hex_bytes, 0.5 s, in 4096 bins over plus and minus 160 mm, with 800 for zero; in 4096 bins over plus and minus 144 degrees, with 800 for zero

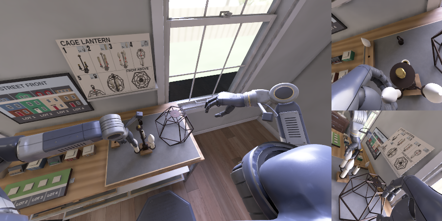R 222 393 349, -32 94 14, -86 -35 37, 36, tips 15 21 124, 23 72 125, 6 72 125, -10 40 66, -21 39 59. L -168 535 263, 31 93 -18, 58 -34 -74, 27, tips 18 -25 124, 23 -68 125, 6 -66 125, -10 -41 58, -21 -41 52. Base. Camera 707, 0 74 68, 100 0 0

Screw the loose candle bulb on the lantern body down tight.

800800800800800800A178008008008008008008008008008008008008008008008197FE8017E37AE8DDDFD7E382680E80F7E480E7FD7EC8068097F27EB800800800800800800
